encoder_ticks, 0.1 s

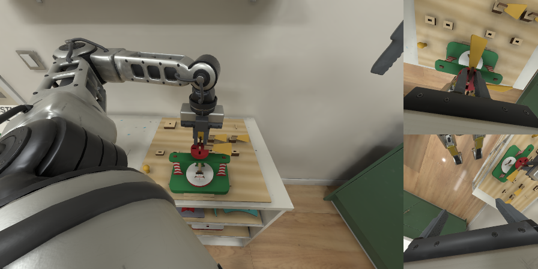R joints 147 14 -105 84 -36 98 -114, 341 -21 462, 0 0 -100, 0 100 0, 110. L joints 114 75 -109 133 -83 92 101, 308 284 195, -3 5 -100, 70 -71 -5, 18. Torso joints 438. Base. Head 46 42. Camera 98 60 498, 52 54 -67, 72 -69 0
3716,2206,855,2999,1637,3166,753,110,3349,2901,807,3560,1108,3098,3203,18,438,0,0,2048,2572,2525

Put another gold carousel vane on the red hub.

3716,2206,855,2999,1637,3166,753,110,3349,2901,807,3560,1108,3097,3202,18,438,0,0,2048,2571,2524
